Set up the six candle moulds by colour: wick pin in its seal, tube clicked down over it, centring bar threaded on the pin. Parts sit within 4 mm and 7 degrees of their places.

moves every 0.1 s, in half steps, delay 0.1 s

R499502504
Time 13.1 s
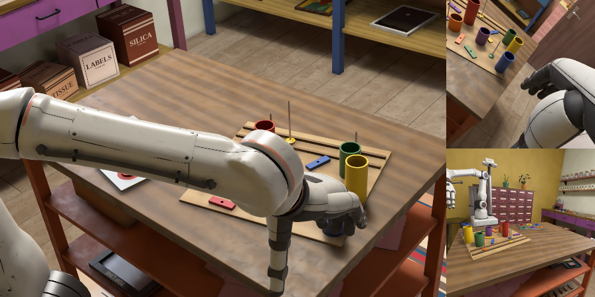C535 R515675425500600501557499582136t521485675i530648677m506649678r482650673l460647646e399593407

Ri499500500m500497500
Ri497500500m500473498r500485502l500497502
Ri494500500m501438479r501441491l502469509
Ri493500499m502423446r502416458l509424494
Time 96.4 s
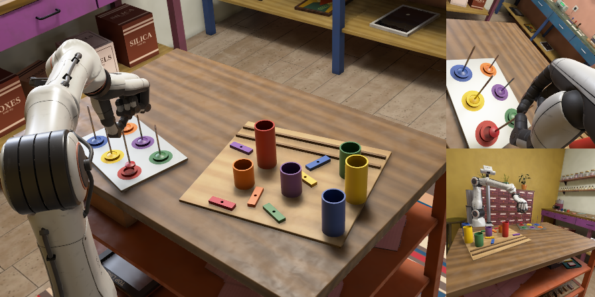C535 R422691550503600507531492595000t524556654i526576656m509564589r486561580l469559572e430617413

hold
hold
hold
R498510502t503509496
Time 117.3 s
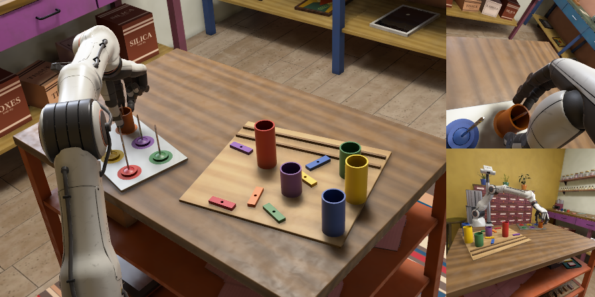C535 R412709599499600501510499599054t521529677i534603678m509603678r486557593l470556583e424636464

R500468502
R504454499l501500500
R519448490500502500500
R538448477500506500500
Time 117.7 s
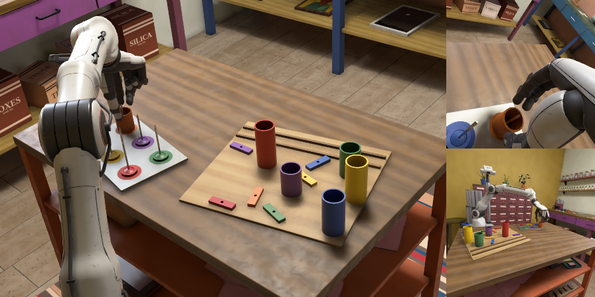C535 R413700598499600501511499599054t521529677i534603678m509603678r486557594l470556584e425634462

R558456461498508500500
R572466450498508500500
R581476444498508500500
R583482442498510498500
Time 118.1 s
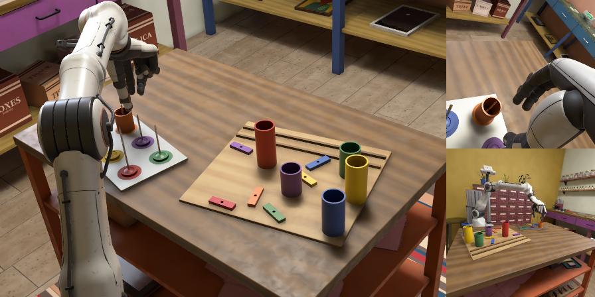C535 R424691590499600502516499599054t521529677i534603678m509603678r486557594l470556584e428629454

R585488441498510498500
R585492441498510498500
R586494439498510498500
R584494439498510498500
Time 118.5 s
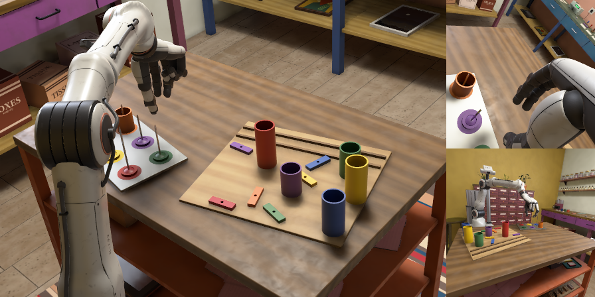C535 R443687576499600502523498597054t521529677i534603678m509603678r486557594l470556584e432623441

R585496441496510499500
R585496441496510499500
R585496441498510498500
R585496441498510498500
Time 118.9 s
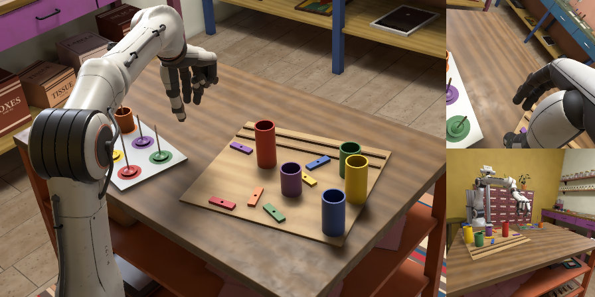C535 R464685560499600501531499595054t521529677i534603678m509603678r486557594l470556584e434619427

R587498441498510498500
R587500441498510498500
R587502441498510498500
R587506441498510498500
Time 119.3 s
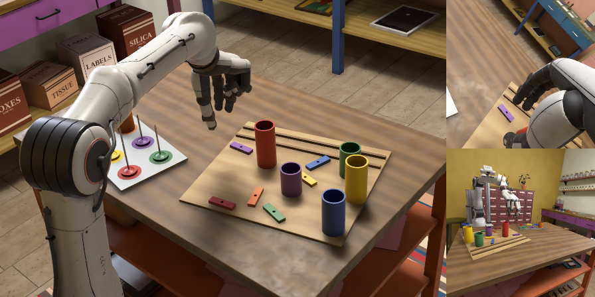C535 R483684546499600501538499592054t521529677i534603678m509603678r486557594l470556584e434618419

R585508441498510498500
R583512442498510498500
R583518442496510499500
R579528444496508499500
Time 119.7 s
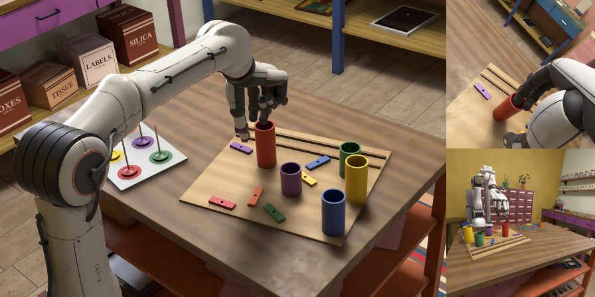C535 R502686532499600501545499589054t521529677i534603678m509603678r486557594l470556584e434618416

R567536455498508498500
R551544466
R531544480500504498500
R515538491
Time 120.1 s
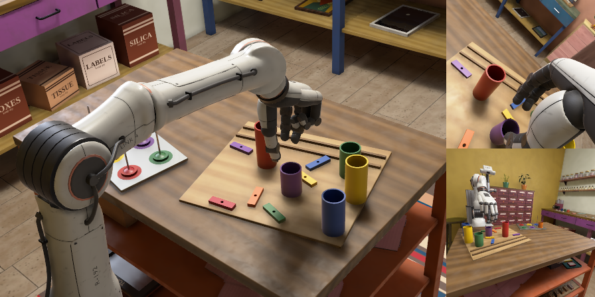C535 R515692523499600501549500587054t521529677i534603678m509603678r486557594l470556584e435618416

R506524499
R500512502
hold
R499502504
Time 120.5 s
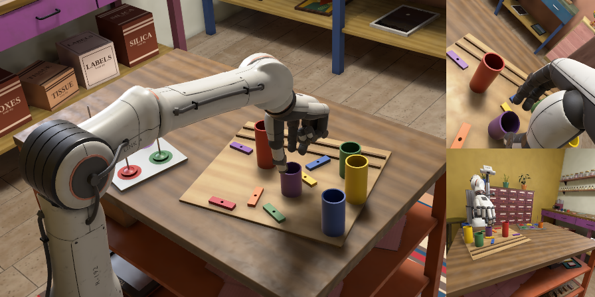C535 R517697521500600501550500587054t521529677i534603678m509603678r486557594l470556584e436618416

hold
R499508504
R501518504
R501532504
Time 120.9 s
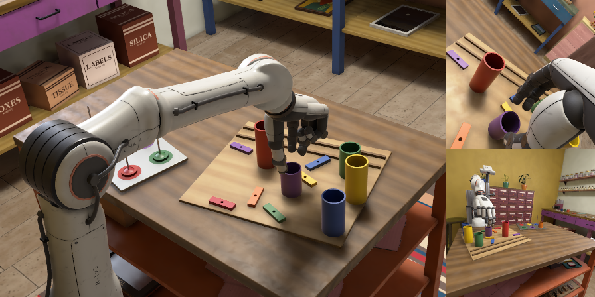C535 R517699521500600500550500587054t521529677i534603678m509603678r486557594l470556584e436618417

R500544502
R498544502
R498534502
R498520502
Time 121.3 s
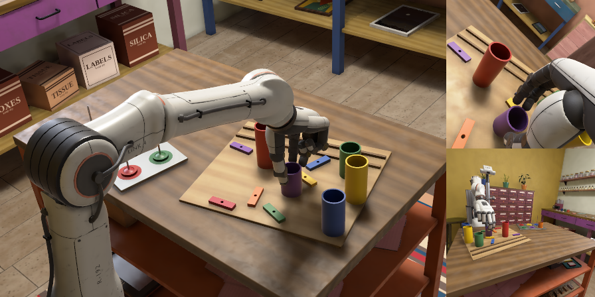C535 R517707521500600500550500587054t521529677i534603678m509603678r486557594l470556584e437618418

hold
hold
Rt500503500i500497500m500498500
Rt500505500i500495500m500496500
Rt500505500i500495500m500496500
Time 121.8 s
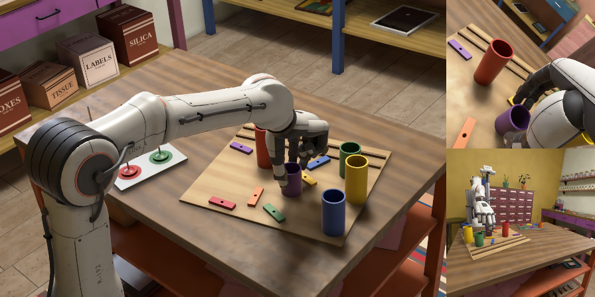C535 R517708521500600501550500587051t521530677i534602678m509602678r486557594l470556584e437618418

Rt500504500i500495500m500496500
Rt500504500i500495500m500496500
Rt500499500i500495500m500496500
Ri500500499m500496500
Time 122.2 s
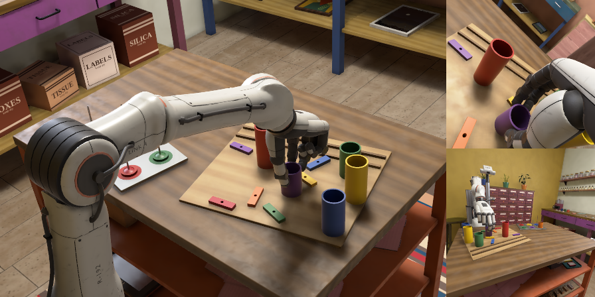C535 R517707521500600501550500587042t521534677i534596678m509597678r486557594l470556584e437618418

R499504504t501513497i499494498m500496498r500501498l500500499
Rt503529493i498489497m500491497r500500496l500500496
Rt504539488i498483495m500486494r500500496l501500496
Rt503535489i498482495r500500496l501501496
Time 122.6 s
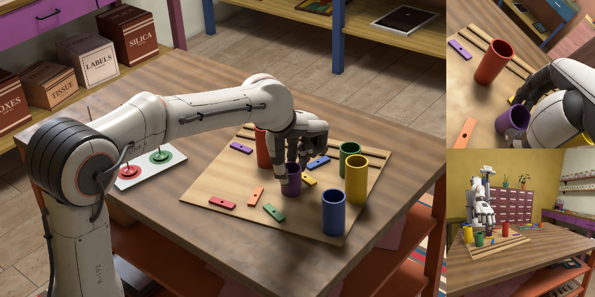C535 R517708521500600500550500587038t522537676i534596678m509596677r486557590l470556581e437618418

Ri498481495m499484494r500500496l501501496
Rm499484494r500500496
Rt503534489r500501496l500501497
Rr500501496l500501497
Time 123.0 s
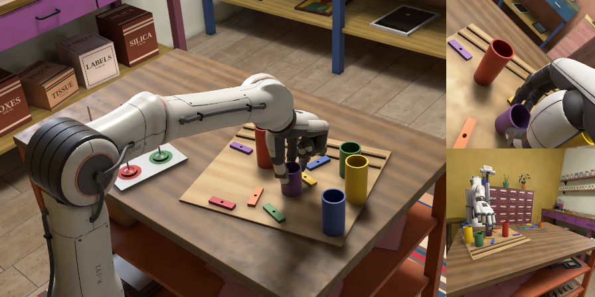C535 R517708521500600501550500587038t521537676i534596678m508596677r486557586l470557577e437618418

R499500504
R499490504r499501496l500501497
R495474507
R483450515
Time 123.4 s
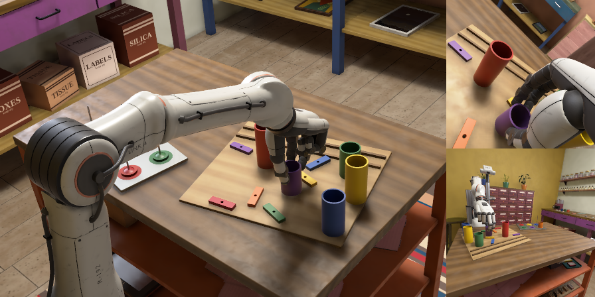C535 R517705522500600500550500587038t521537676i534596678m508596677r486558581l469558573e437618418

R468430524i497481495r500502499l500501499
R448430536
R430440550498500500500
R419454558r499502499
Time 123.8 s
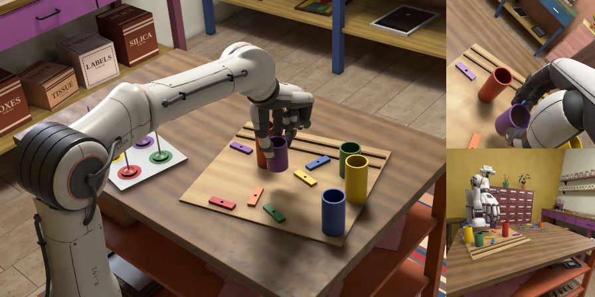C535 R506690529500600500550500587038t521537676i534596678m508596677r486560580l469559572e434618415

R413464559
R410472562
R408478562
R408486562
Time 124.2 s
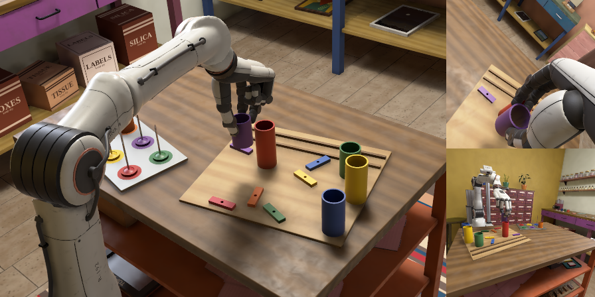C535 R489683540501600500550500586038t521537676i534596678m508596677r485561580l469560572e433618417

R406490564
R408494564
R408494562
R406496562
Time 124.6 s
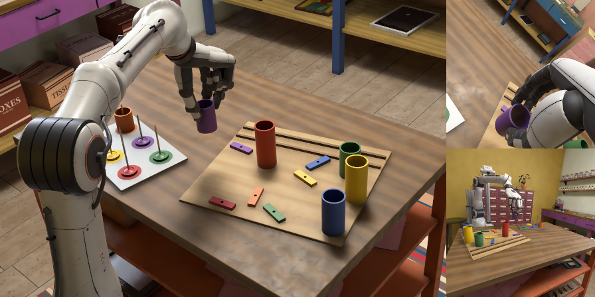C535 R468680553500600500550500586038t521537676i534596678m508596677r485561580l469560572e433618423

R406496564
R408498564
R408500564
R408502562
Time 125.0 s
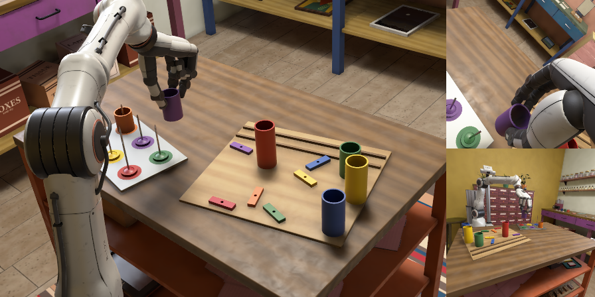C535 R445679568500600500550500586038t521537676i534596678m508596677r485561580l469560572e431621436

R410504562
R422508553
R437512544
R460514528
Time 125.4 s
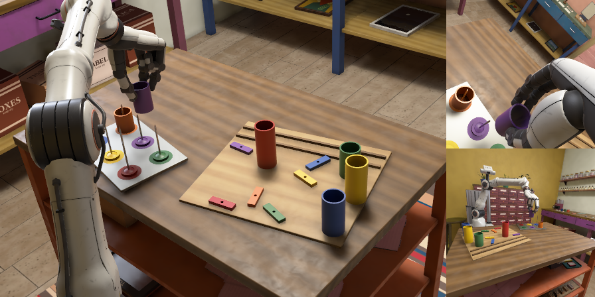C535 R428680579500600499550500586038t521537676i534596678m508596677r485561580l469560572e426626448

R479514516
R492510510
hold
hold
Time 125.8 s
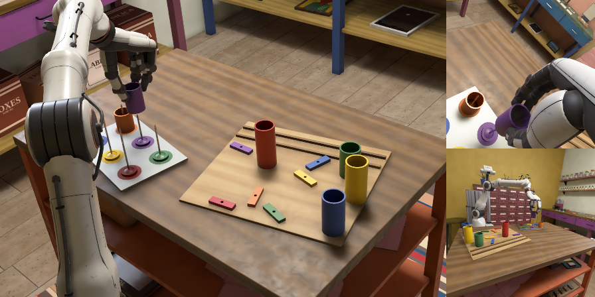C535 R425682581500600500550500587038t521537676i534596678m508596677r485561580l469560572e425627450

hold
R502514502502500502500
R502528500505500503500
R500550500505500503500
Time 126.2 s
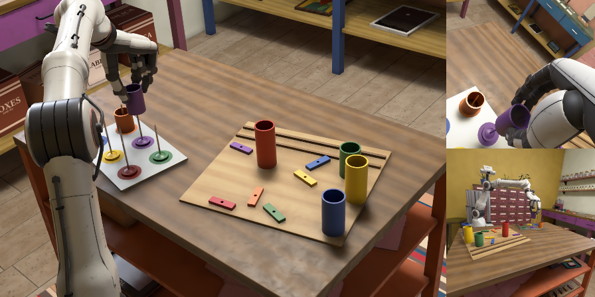C535 R425683581499600501550500587038t521537676i534596678m508596677r485561580l469560572e425627449

R498568500
R500580502
R500576502
R498556502
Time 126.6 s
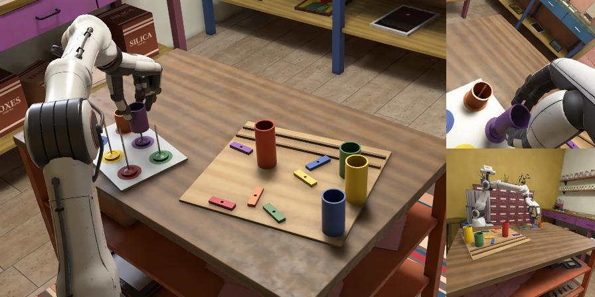C535 R425698581498600503550499587038t521537676i534596678m508596677r485561580l469560572e426626447

R498536502
R499516504
hold
hold
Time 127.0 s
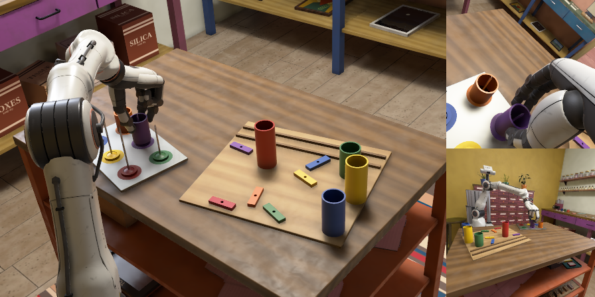C535 R425704581498600503550499586038t521537676i534596678m508596677r485561580l469560572e426626448

R500508502
R501514504
R499516504
R499514504
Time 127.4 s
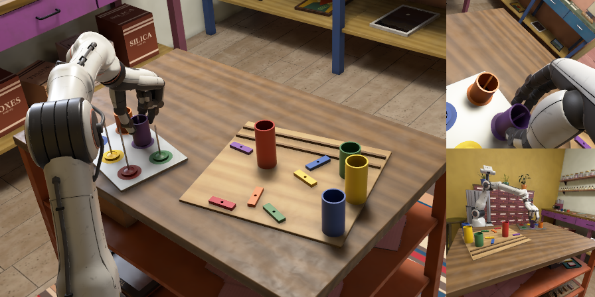C535 R425706581498600503550499587038t521537676i534596678m508596677r485561580l469560572e426626449

R498518502
R500522502
R500530502
R500538502
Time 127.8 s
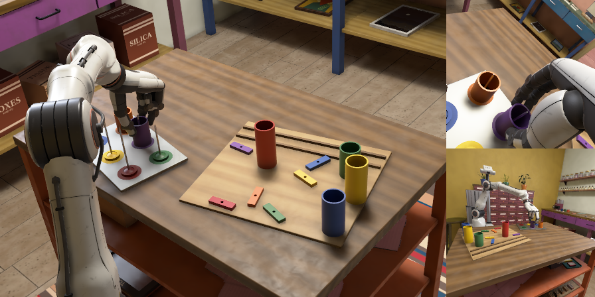C535 R425707581498600504550498587037t521537676i534595678m508596677r485561580l469560572e426626449

R500544502
R500548502
R500548502
hold
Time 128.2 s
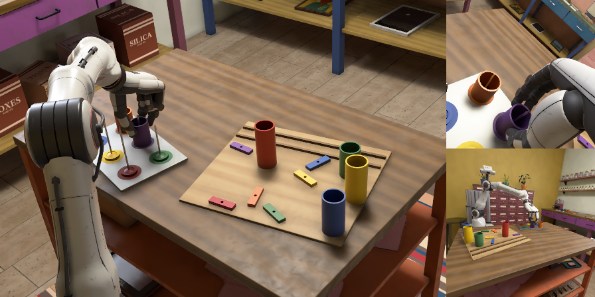C535 R425707581498600504550498587037t521536676i534594678m508595676r485561580l469560572e426626449

hold
R500540502
R500532500
R500522500
R500512502
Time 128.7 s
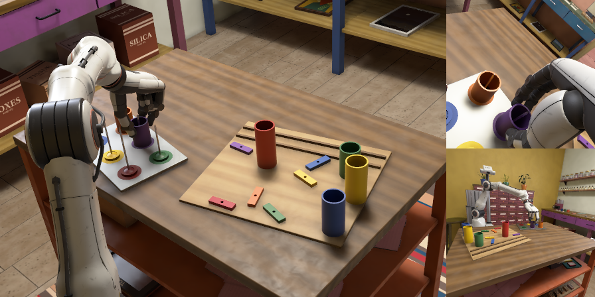C535 R425707581498600504550498586038t521536676i534594678m508595676r485561580l469560572e426627449

R500504502
R500500502
R500498502
hold
hold
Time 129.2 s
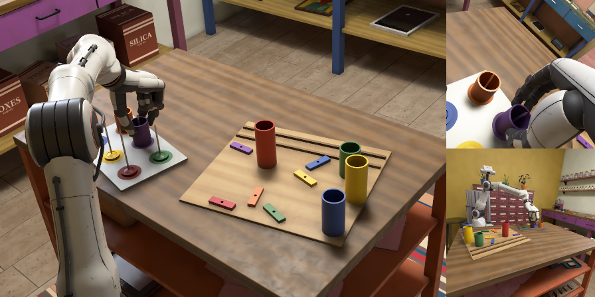C535 R425707581498600503550499586038t521536676i534595678m508595677r485561580l469560572e426626449

Rt501518496i499491498m500492498
Rt500499500i500499500m500499500
Ri500501500m500501500
R498502502t500499500i500501500m500501500
Rt500499499i500502499m500502499
Rt500498499i500502499m500502499
